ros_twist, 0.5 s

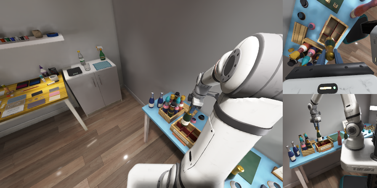R 437 -161 265, 0 0 -100, -95 30 0, 26. Base. Head 1 42. Camera 8 151 775, 75 1 -66, 2 -100 0

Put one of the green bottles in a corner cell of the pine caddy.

twist: {linear: {x: 0.005, y: 0.055, z: -0.030}, angular: {x: 0.00, y: 0.01, z: -0.48}}
gripper: {position: 0.000}
cmd_vel: {linear: {x: 0.000, y: 0.000}, angular: {z: 0.000}}
head: {pan: 0.00, tilt: 0.00}
